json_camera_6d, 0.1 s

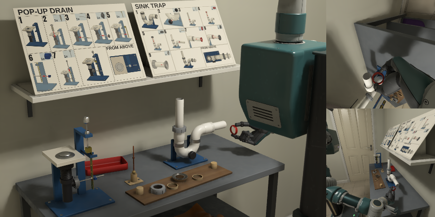R 306 91 1935, -98 -18 -9, -20 82 53, 22, tips 15 22 124, 15 74 126, 7 43 70, -10 40 63, -22 39 57. Base. Camera 757, 0 -96 -29
{"arm": {"position": [0.306, 0.091, 1.935], "rotation": [0.023, -0.540, 0.841, -0.196, 0.823, 0.533], "gripper": 0.022, "thumb": [0.015, 0.022, 0.124], "index": [0.015, 0.074, 0.126], "middle": [0.007, 0.043, 0.070], "ring": [-0.010, 0.040, 0.063], "little": [-0.022, 0.039, 0.057]}, "base": [0.000, 0.000, 0.000]}

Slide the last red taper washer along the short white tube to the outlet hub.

{"arm": {"position": [0.303, 0.088, 1.940], "rotation": [0.027, -0.540, 0.841, -0.193, 0.823, 0.534], "gripper": 0.007, "thumb": [0.015, 0.024, 0.124], "index": [0.015, 0.071, 0.125], "middle": [0.006, 0.043, 0.071], "ring": [-0.010, 0.040, 0.063], "little": [-0.021, 0.039, 0.057]}, "base": [0.000, 0.000, 0.000]}
